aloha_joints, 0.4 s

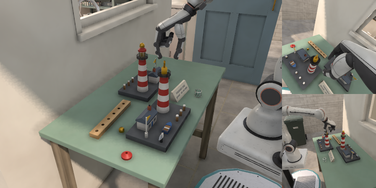R joints 2 -15 113 15 70 -65, 491 119 277, -10 15 -98, 82 57 0, 29, tips 21 31 177, 22 102 179, 9 62 105, -14 57 94, -31 55 84. Torso joints 410. Base. Camera -68 939 666, 57 -64 -51, -76 -65 -2
[0.040, -0.258, 1.981, 0.258, 1.218, -1.126, 0.21, 0.021, 0.031, 0.177, 0.022, 0.102, 0.179, 0.009, 0.062, 0.105, -0.014, 0.057, 0.094, -0.031, 0.055, 0.084, 0.410, 0.000, 0.000, 0.000]

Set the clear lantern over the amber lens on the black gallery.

[0.235, -0.141, 2.020, 0.343, 1.254, -1.518, 0.21, 0.021, 0.031, 0.177, 0.022, 0.102, 0.179, 0.009, 0.062, 0.105, -0.014, 0.057, 0.094, -0.030, 0.055, 0.084, 0.410, 0.000, 0.000, 0.000]
